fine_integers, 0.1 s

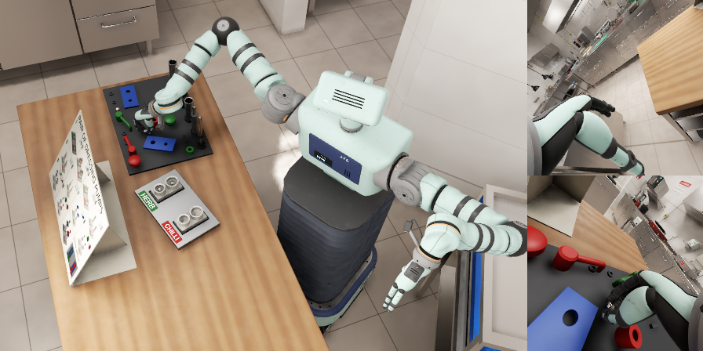R 322 -622 25, 0 0 -100, 34 -94 0, 9, tips 12 27 105, 18 50 106, 3 48 105. L 417 375 266, 0 0 -100, -100 0 0, 81, tips 13 10 103, 18 -89 104, 3 -90 105. Base. Camera 1137 425 1544, -49 -33 -81, -62 78 6
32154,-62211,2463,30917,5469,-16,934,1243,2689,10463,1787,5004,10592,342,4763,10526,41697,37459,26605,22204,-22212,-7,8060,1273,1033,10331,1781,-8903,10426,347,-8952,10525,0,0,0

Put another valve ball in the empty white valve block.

33907,-61699,5249,30946,5358,-26,0,1322,3399,10277,1730,4366,10389,356,4572,10444,41706,37416,26635,22211,-22218,7,8060,1273,1033,10331,1781,-8902,10426,347,-8952,10525,2,-4,0
